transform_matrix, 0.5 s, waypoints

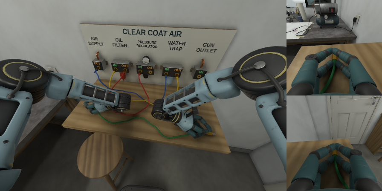R 374 -249 27, -17 -92 -36, -98 18 0, 0, tips 19 -2 130, 19 7 132, -19 11 131, -19 -7 131. L 479 319 27, 18 92 -36, 98 -19 0, 0, tips 18 1 131, 19 -9 132, -19 -9 131, -19 10 130. Base. Head 4 45. Camera 134 6 461, 71 5 -71, 7 -100 0
right matrix: -0.064 -0.984 -0.166 0.374 -0.353 0.178 -0.919 -0.249 0.933 0.000 -0.359 0.027; gripper: 0.000; thumb: 0.019 -0.002 0.130; index: 0.019 0.007 0.132; middle: -0.019 0.011 0.131; ring: -0.019 -0.007 0.131
left matrix: 0.066 0.982 0.176 0.479 0.349 -0.188 0.918 0.319 0.935 0.001 -0.356 0.027; gripper: 0.000; thumb: 0.018 0.001 0.131; index: 0.019 -0.009 0.132; middle: -0.019 -0.009 0.131; ring: -0.019 0.010 0.130
base: 0.000 0.000 0.000
head: 0.069 0.784

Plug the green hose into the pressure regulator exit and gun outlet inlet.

right matrix: -0.047 -0.990 -0.131 0.390 -0.372 0.139 -0.918 -0.251 0.927 0.006 -0.374 0.039; gripper: 0.001; thumb: 0.019 0.032 0.100; index: 0.019 -0.042 0.079; middle: -0.019 -0.038 0.082; ring: -0.019 0.040 0.080
left matrix: 0.077 0.979 0.190 0.481 0.359 -0.205 0.911 0.318 0.930 -0.001 -0.367 0.046; thumb: 0.018 -0.034 0.100; index: 0.019 0.040 0.079; middle: -0.019 0.038 0.082; ring: -0.019 -0.036 0.084
